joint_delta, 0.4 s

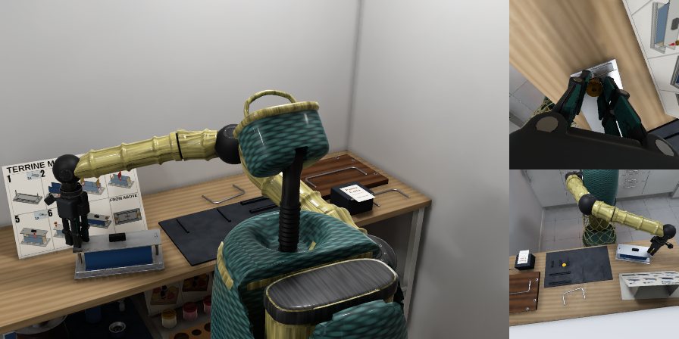R joints 110 -12 73 67 116 79 31, 717 365 114, 0 1 -100, 66 -75 0, 25. Torso joints 592. Base. Camera -885 509 1073, 82 -38 -43, -41 -91 1

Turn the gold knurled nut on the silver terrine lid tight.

R534488450500561467968492 B500500500
